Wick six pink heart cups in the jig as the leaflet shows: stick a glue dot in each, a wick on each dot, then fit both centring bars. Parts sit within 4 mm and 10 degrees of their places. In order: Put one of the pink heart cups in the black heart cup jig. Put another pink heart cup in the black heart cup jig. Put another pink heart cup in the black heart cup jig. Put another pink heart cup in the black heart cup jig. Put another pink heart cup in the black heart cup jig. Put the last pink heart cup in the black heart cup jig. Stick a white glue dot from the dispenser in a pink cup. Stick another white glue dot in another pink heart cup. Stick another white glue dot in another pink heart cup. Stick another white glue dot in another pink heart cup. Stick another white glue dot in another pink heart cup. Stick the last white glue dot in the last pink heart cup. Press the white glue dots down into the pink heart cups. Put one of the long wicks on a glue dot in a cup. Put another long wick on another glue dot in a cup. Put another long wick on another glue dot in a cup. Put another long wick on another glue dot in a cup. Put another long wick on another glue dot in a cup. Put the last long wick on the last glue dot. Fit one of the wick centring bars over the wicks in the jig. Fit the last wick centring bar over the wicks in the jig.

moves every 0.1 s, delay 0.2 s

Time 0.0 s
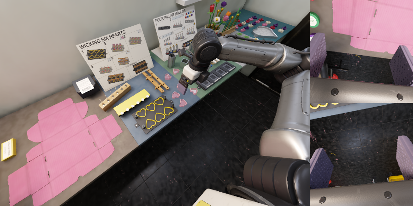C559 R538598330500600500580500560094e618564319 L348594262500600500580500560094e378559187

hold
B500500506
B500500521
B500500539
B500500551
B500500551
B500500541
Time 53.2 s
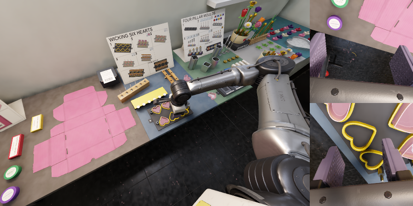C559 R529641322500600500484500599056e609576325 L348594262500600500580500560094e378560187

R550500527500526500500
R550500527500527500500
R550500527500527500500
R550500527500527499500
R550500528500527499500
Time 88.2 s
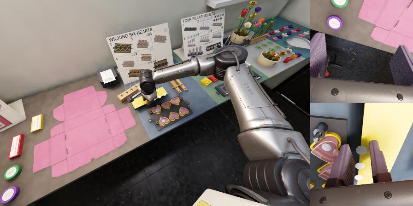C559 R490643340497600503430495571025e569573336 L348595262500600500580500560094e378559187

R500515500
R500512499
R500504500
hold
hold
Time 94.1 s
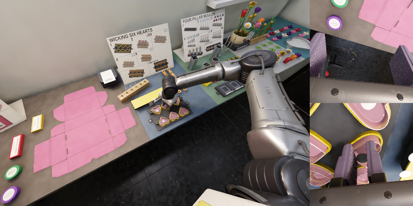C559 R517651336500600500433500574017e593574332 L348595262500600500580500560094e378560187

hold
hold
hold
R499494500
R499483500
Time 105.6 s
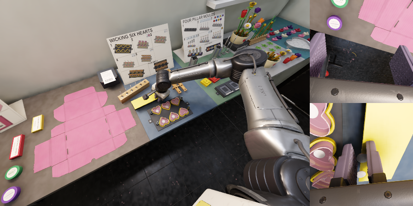C559 R506649349490599511431485571017e586575334 L348595262500600500580500560094e378560187

R501503498507500507500
R501504499508500508500
R501503499506500506500
R501502499501500501500
R501498498495500495500
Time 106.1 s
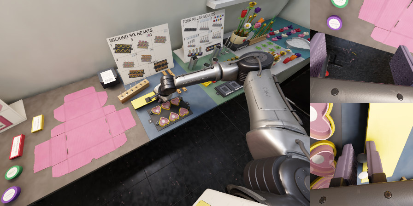C559 R506649348478595522434469568017e592576332 L348595262500600500580500560094e378560187

R502493497490500490500e486489504 Le500501500
R503490497488500488500
R504489499488500488500
R505491498490500490500
R509492497492500493500
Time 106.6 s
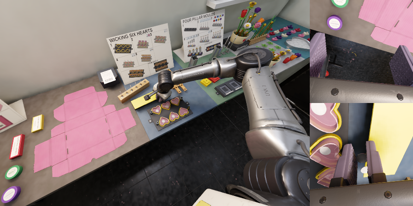C559 R508646347491599510431487571017e589573333 L348595262500600500580500560094e378560187

R521495496495501496500
R534497497499502498500
R543499496500502499500
R545501496500502500500
R535507496
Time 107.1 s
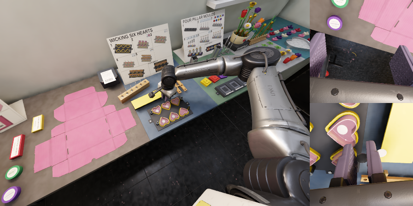C559 R519643346500600500432500573017e593571332 L348595262500600500580500560094e378560187

R522513497500501500500
R510517499
R504518500
R501512500e496501502
R500505500
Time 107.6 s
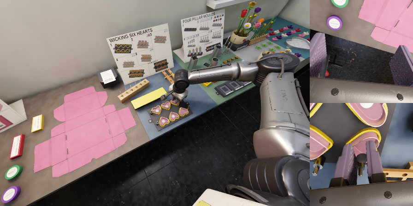C559 R532648344500600500433500574017e607573326 L348596262500600500580500560094e378560187

hold
hold
R500500500500500500508
hold
hold
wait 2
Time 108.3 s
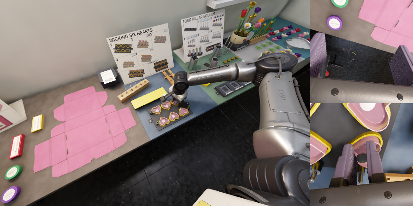C559 R532651344500600500433500574017e606574327 L348595262500600500580500560094e378560187

hold
R500498500
R499488500
R497479501
R490481506
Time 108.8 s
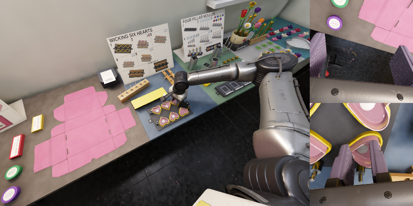C559 R532650344500600500433500574025e606573327 L348595262500600500580500560094e378560187

R481489511501499501500
R468495517502498502500
R461499520502497502500
R466502517e467499513
R478503511501499501500e478498507
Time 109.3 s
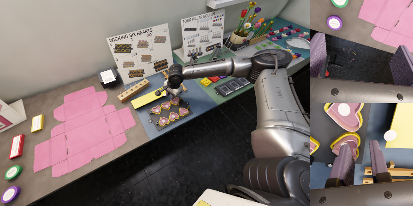C559 R522643350498600502432497573025e600571329 L348595262500600500580500560094e378560187

R491502505501499501500
R498501501
hold
hold
R500508500
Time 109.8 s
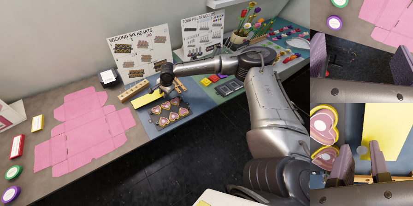C559 R514644354497600503430496571025e590572333 L348596262500600500580500560094e378560187

R500515500
R500512500
R500504500
hold
hold
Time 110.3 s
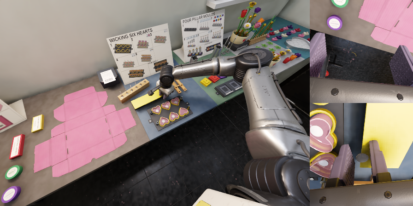C559 R514649354497600503430496571025e589573333 L348596262500600500580500560094e378560187

R500500500500501500497
hold
hold
hold
R500500500500500500497
hold
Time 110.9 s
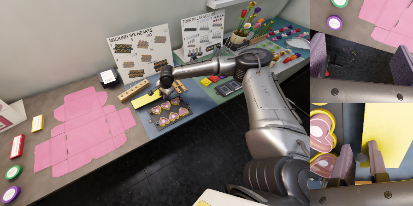C559 R514649354497600503431496572022e589573333 L348596262500600500580500560094e378560187

R500500500500500500497
hold
hold
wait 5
R500501500504500503500
R500502499507500506500
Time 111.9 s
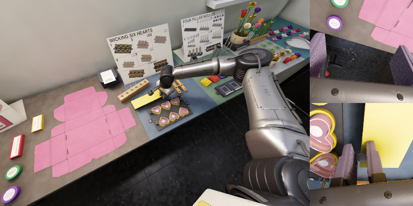C559 R514649354497600503431495572017e589573333 L348596262500600500580500560094e378560187

R502502497505500506500
R503502496503500504500
R502502497504500504500
R501502498506500505500
R501503498508500507500
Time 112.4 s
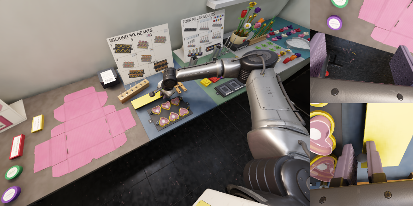C559 R514649353490599510431486571017e594574332 L348596262500600500580500560094e378560187

R501503499508500508500
R501503499505500506500
R501502499501500501500
R501498499495500495500
R502493498490500490500
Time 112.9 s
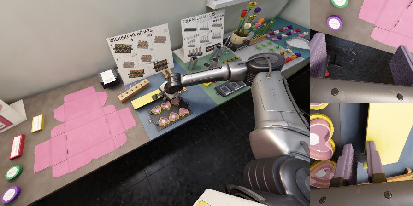C559 R515649353478595523434468568017e600576329 L348596262500600500580500560094e378560187

R502490497488500489500e485490506
R503489497488500489500e485489506
R504491496490500490500
R507493493492500492500
R515495486496500495500
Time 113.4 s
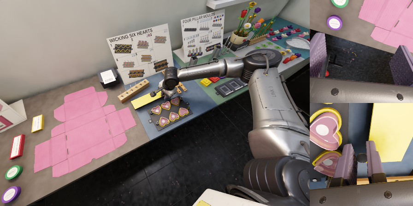C559 R516646352492599508431489572017e594572331 L348596262500600500580500560094e378560187

R523497478498501498500
R532499470
R537500466500502500500
R537501465
R533502468500501500500
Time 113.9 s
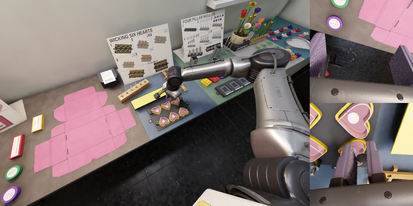C559 R525643342500600500431500573017e601571329 L348596262500600500580500560094e378560187

R525507476
R516513485499501500500
R508517493
R503518497e497501502
R500512500
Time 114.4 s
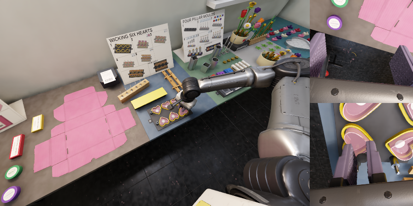C559 R540646328500600500433500574017e617574320 L348596262500600500580500560094e378560187

hold
R500500500
hold
R500500500500500500508
hold
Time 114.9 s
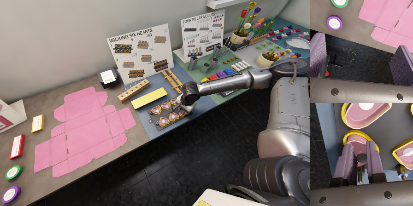C559 R541651327500600500433500574017e616574320 L348596262500600500580500560094e378560187

hold
hold
R500498500
R500489501
R499479503501500499500
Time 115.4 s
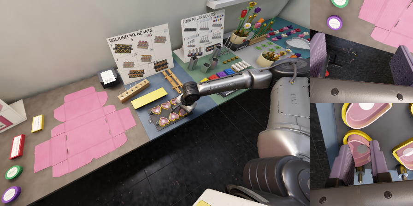C559 R541651327500600500433500574025e616574321 L348596262500600500580500560094e378560187

R498478507503502497500
R496483511505503493500
R495490516507505489500
R494494521510507485500
R492497527514508480500
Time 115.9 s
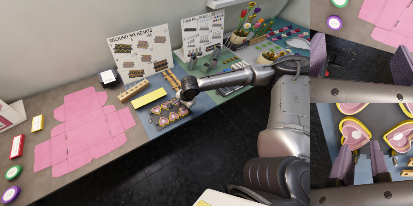C559 R540643330505600504435500576025e615572321 L348596262500600500580500560094e378560187

R490497532516509477500e446492524
R490498532516510478500
R491498529514509480500
R494502521511507484500
R496505513508505489500
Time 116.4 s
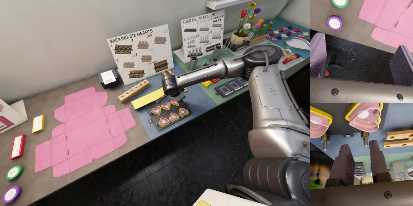C559 R536641346544586524449501586025e593570332 L348596262500600500580500560094e378560187

R498512507504502494500
R499516504
R500511502
hold
R500500500
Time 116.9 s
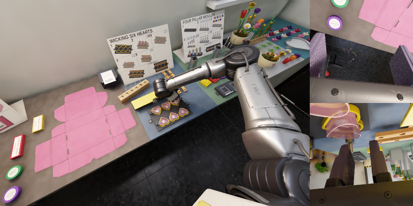C559 R534646352557577529455500589025e580572335 L348596262500600500580500560094e378561187

hold
R500502500e501505500 Le501504500
R499507502
R499513502
R499514502501500500500
R499514501
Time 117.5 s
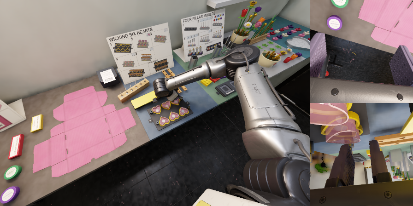C559 R534645352557577529454500589025e580573335 L348595262500600500580500560094e378560187

R499510500
R500505500
hold
R500501500
hold
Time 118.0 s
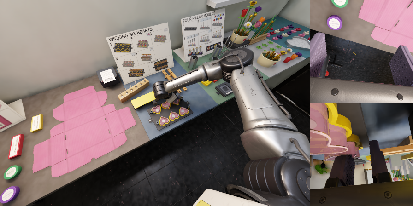C559 R533651352557576530454500589025e578575336 L348594262500600500580500560094e378559187

hold
hold
R500502500
hold
hold
R500491500
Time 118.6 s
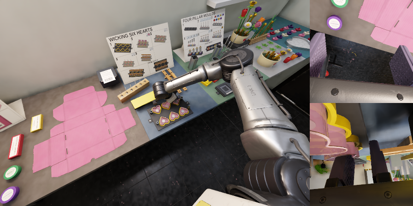C559 R533651353557576530454500589025e578575335 L348594262500600500580500560094e378559187

R499482499
R495483497
R489490494
R478496487
R470499482
